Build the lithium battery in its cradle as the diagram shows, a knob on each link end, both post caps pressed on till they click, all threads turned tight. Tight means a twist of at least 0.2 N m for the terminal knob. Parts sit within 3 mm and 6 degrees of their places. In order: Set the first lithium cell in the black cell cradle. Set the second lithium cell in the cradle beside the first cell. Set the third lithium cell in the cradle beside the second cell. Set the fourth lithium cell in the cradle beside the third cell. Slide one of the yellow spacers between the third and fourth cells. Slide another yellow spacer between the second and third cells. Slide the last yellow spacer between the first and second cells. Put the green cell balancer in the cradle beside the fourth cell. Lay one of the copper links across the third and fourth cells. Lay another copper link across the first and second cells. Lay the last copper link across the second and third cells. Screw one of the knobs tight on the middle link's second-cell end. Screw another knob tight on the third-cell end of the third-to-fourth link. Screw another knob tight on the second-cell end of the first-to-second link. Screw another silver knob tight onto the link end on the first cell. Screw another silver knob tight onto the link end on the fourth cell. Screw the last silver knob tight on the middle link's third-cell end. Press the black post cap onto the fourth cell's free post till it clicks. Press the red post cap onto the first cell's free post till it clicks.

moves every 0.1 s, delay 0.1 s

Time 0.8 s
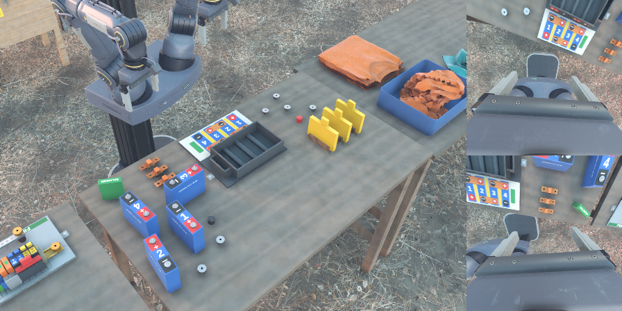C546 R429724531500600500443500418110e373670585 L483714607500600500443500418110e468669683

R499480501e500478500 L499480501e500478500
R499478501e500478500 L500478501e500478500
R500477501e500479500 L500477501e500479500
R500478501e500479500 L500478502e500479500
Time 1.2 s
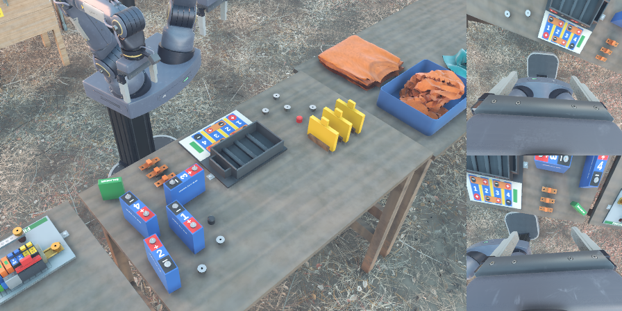C546 R429716531500600500443500418110e373661585 L483705607500600500443500418110e468660683

R500481502e500479500 L499481502e500479501
R500487502e500480500 L499487502e501480501
hold
L500499501
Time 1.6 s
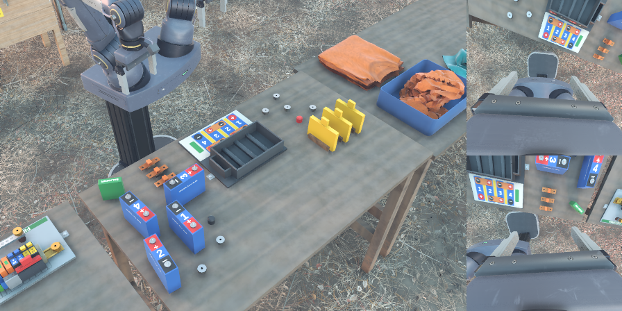C546 R430709531500600500443500418110e373653585 L483698607500600500443500418110e468651684

hold
hold
hold
B501499500
B507494502
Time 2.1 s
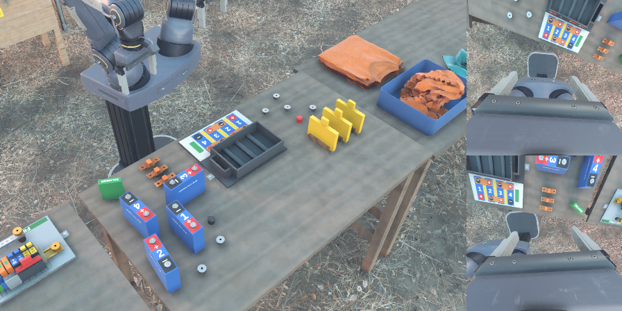C546 R430709531500600500443500418110e373652585 L483699607500600500443500418110e468650684

R499499501 B518486506
B530477511
B539470514
B546465516
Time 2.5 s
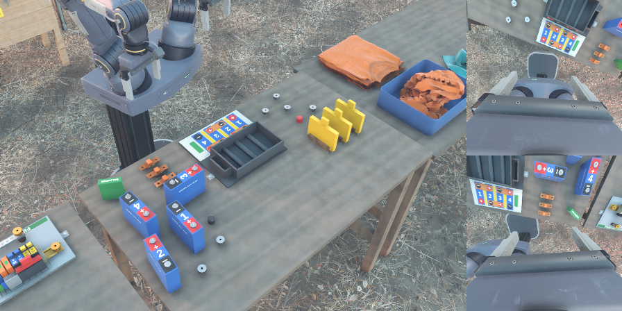C546 R435709522500600500445500417110e376652577 L487699599500600500445500417110e470650677

B548464517
B547464517
B541468514
B533474511
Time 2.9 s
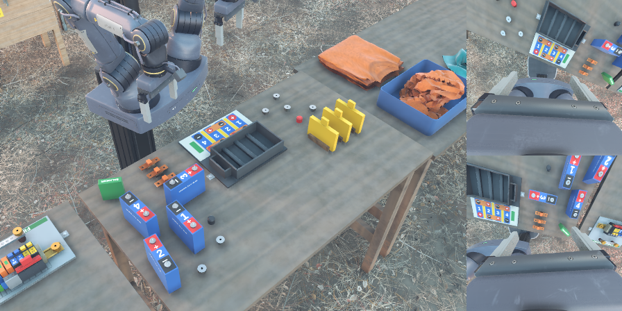C546 R450709499500600501449500414110e388652552 L498699578500600501449500414110e477650656

B523482508
B511491504
hold
hold
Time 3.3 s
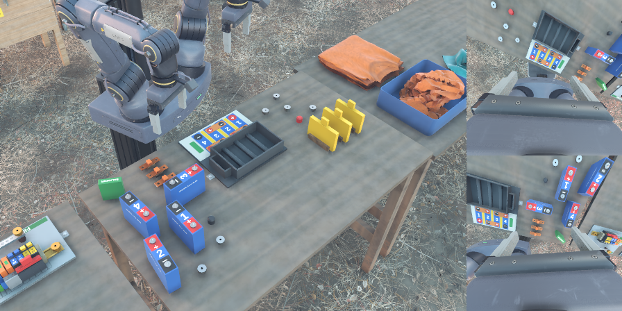C546 R456709490500600501451500413110e394652540 L503699570500600500451500413110e481650646

hold
hold
R502509494500502500496 L505507509500500500497
R502519489500504500487 L510513521500500500490
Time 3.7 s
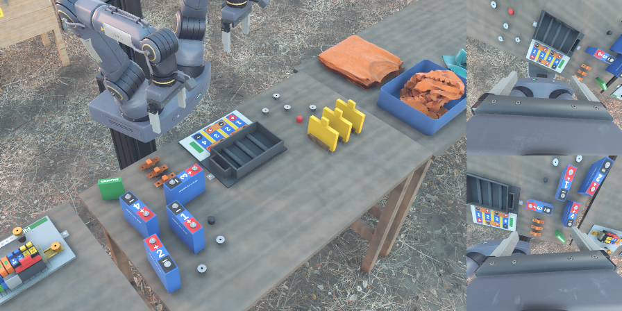C546 R456709490500600500450500413110e395652539 L502699571500600500450500413110e481650646

R503531482500505500500 L516521534
R505540476499507500483 L521527540500500500489
R506545473499508500500 L523530543
R505546472500508500492 L523531545500500500493
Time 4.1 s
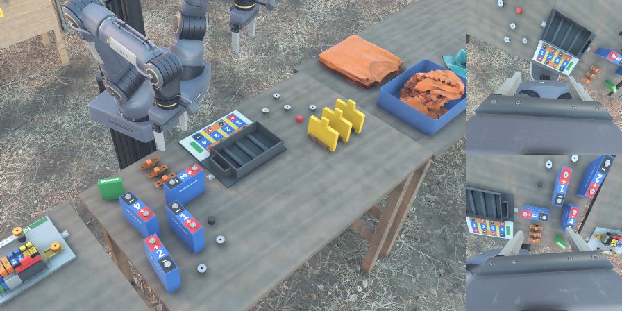C546 R458724482499600500443500418088e400652535 L510709585500600500451500413094e481650655

R505544472500508499500 L522530543
R505544472499508499491 L521530543500500500494
R505545472499508500500 L522530544
R505545472499509500491 L523531544500500499493
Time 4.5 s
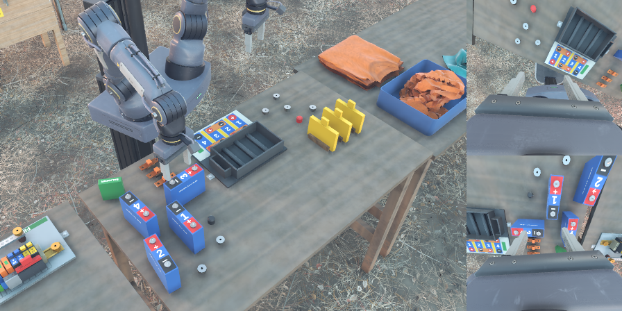C546 R460743469500600501434500425071e411656526 L520722603499600500450500413081e479650667

R505544473499508500500 L522530543
R505542474499508499496 L522531544500500500494
R504534479499506499500 L523531545
R503523485499504500500 L523530543500500500493
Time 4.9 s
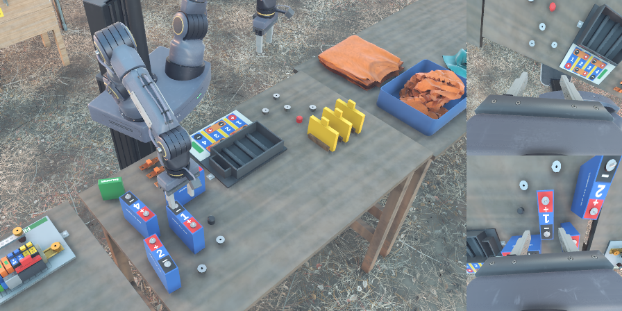C546 R463762458500600500425500433058e422665515 L530736621499600500450499413068e477651673

R501513493500502500500 L521529543
R500507498 L521529542501500499497
R500502501 L517524534
L512516523
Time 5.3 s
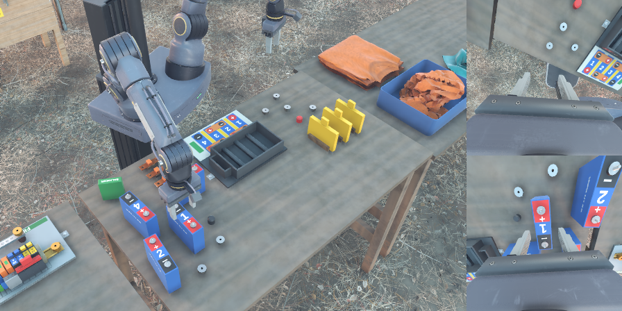C546 R463767455500600501424500435058e425669510 L539748638500600500450500413058e479652672

R499499501 L506508513
hold
hold
hold
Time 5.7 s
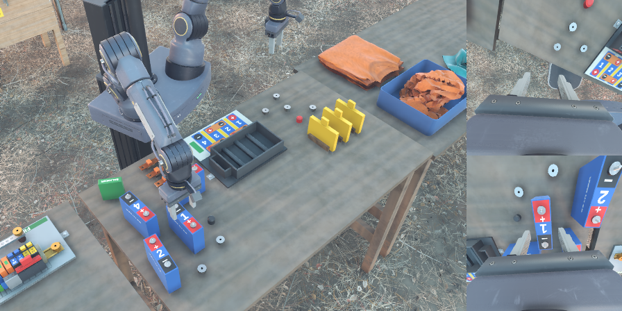C546 R463767455500600500424500435058e425669511 L541751642500600500450500413058e481652671

hold
hold
R499499502 L499499501
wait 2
R499499501
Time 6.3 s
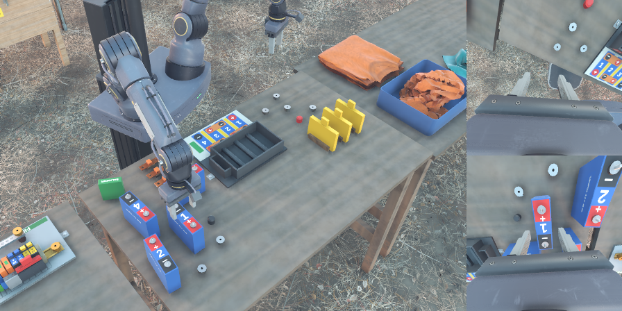C546 R463767455500600500424500435058e425669511 L541751642500600500450501413058e481652671

hold
R499500501
R499507502
R500516503
R500522503
R499524501
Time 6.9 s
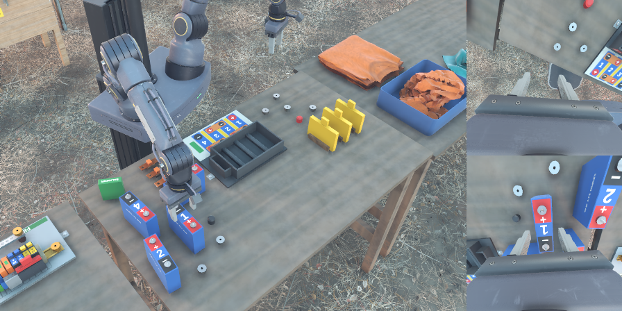C546 R464772456500600501424500435058e426670510 L541751642500600500450501413058e481652671

R499522501
R499518501
R500510501
hold
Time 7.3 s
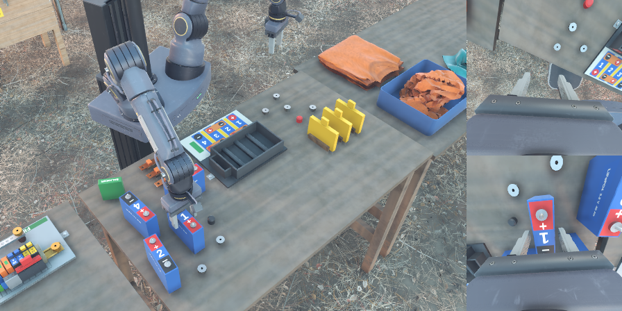C546 R463781456500600501424500435058e428673507 L541751642500600500450501413058e481652671

hold
R499499501499500500460
R499499501499500500460
R499499501500500500460
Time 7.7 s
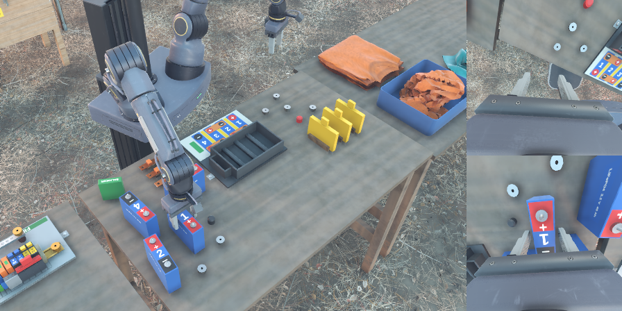C546 R463781456500600500424500435058e428674507 L541751642500600500450501413058e481652671

R499499500500500500460
R500499500500500500460
hold
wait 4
R500487501
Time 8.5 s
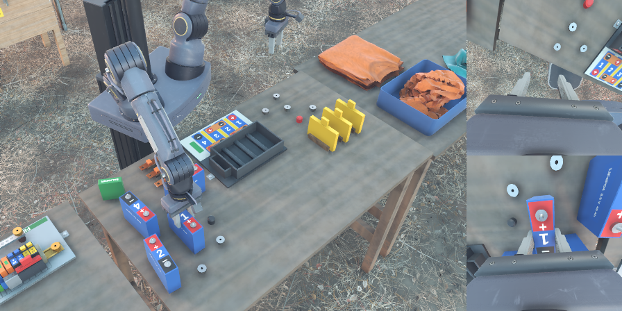C546 R463781456500600500424500435040e428674507 L541751642500600500450501413058e481652671

R500473502
R502453504499497499500
R505439509499492499500
R511438518500485499500
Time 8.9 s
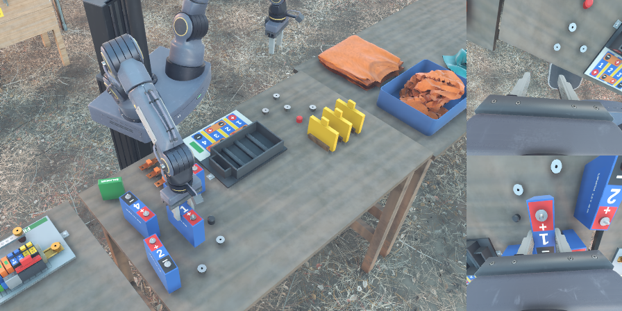C546 R464769457500600500426500433040e426670510 L541751642500600501450501413058e481652671

R516445526500479500500
R521460534500472500500
R525472540499467499500
R526485543500465499500
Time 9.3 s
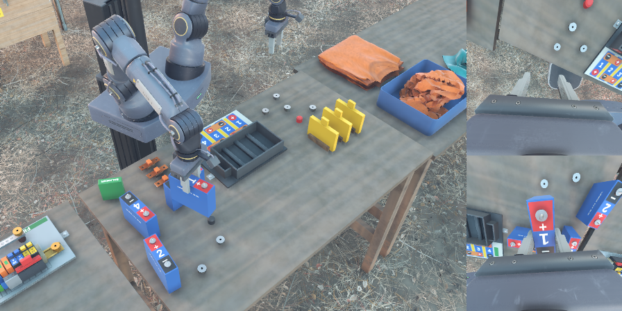C546 R471750468500600500453500412040e421662519 L541751642500600501450501413058e481652671

R525493543500464500500
R525499543500464500500
R526501542500464500500
R525501542500465500500
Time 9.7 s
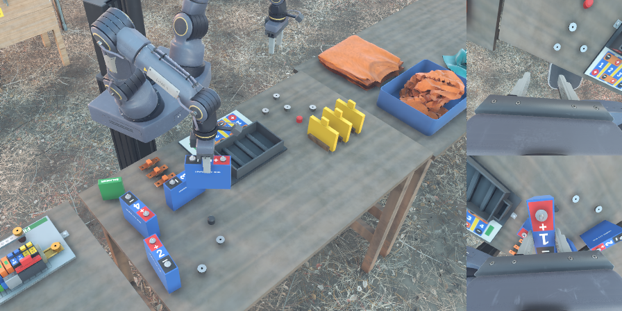C546 R482750486500600500504500400040e420659523 L541751642500600501450501413058e481652671

R525501542500465500500
R525500542500466500500
R525500542500465500500
R525501542500465500500
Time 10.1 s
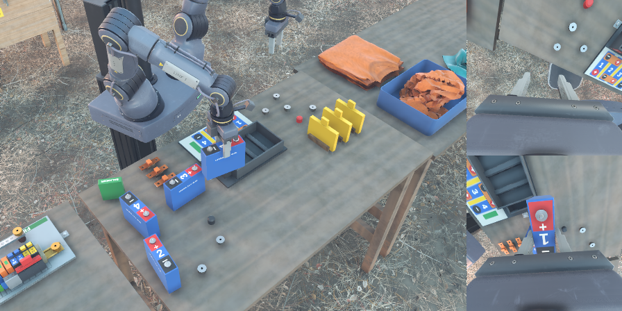C546 R495752505500600499558500419040e426660524 L541751642500600501450501413058e481652671

R525501541501465500500
R525501542501465500500
R525500541500466499500
R525501542500465499500
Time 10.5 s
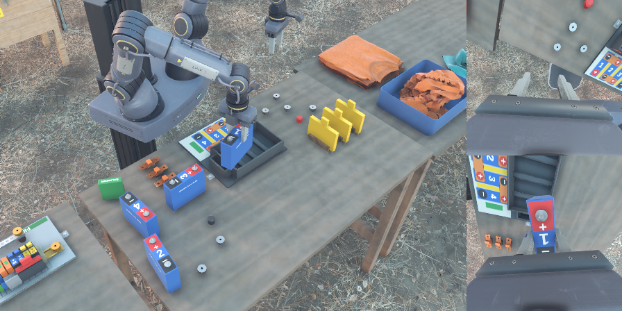C546 R506754522500600500591500458040e434662524 L541751642500600501450501413058e481652671

R525501542500465500500
R525501542500464500500
R525500542500465499500
R524500541501466499500
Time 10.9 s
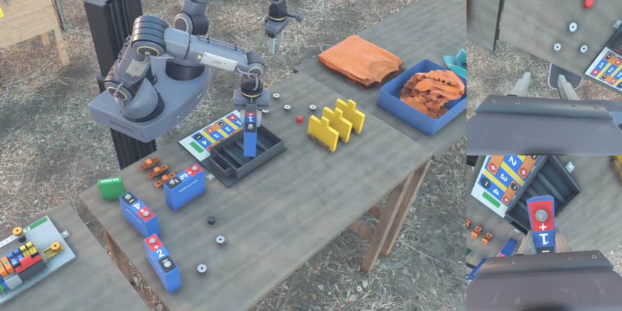C546 R515756538500600499600500503040e443665525 L541751642500600500450500413058e481652672

R524501541500465500500
R524503541500465500500
R523506538500468500500
R516512527501477499500
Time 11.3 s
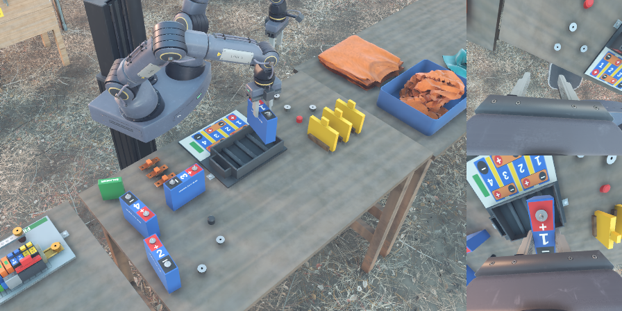C546 R526758555500600500586500552040e455671529 L541751643500600500450500413058e480652672

R507515513500489500500
R500510503500496500500
hold
hold
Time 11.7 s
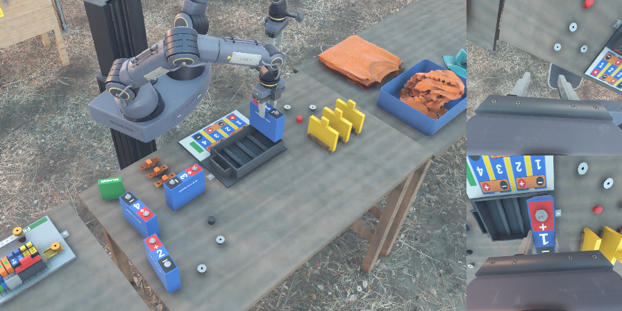C546 R530765561500600500576500565040e463677531 L542751643500600500450500413058e480652672

hold
hold
R499496500
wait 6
R498496499
hold
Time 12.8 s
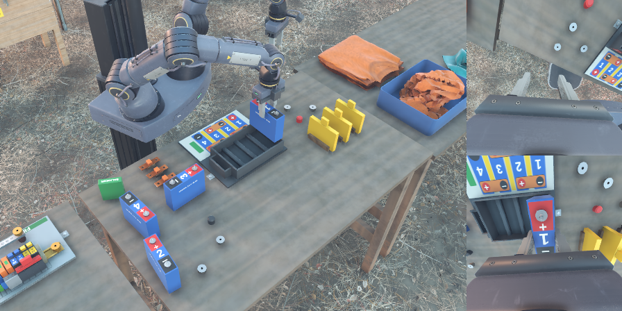C546 R530765560500600500576500565040e463677531 L542751643500600500450500413058e480652672

R498495499
hold
hold
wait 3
R498502499
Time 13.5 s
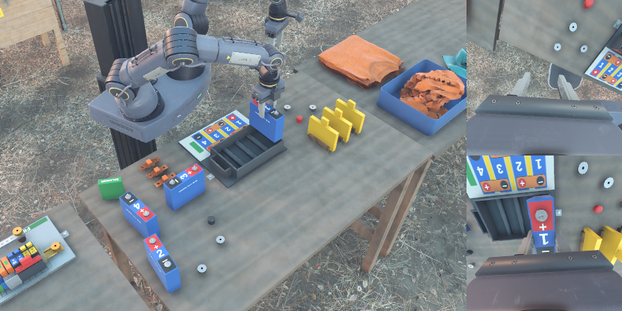C546 R530764560500600500576500565040e462677531 L542751643500600500450500413058e480652672

R498507498500501500500
R498512498
R499513499
R498519498
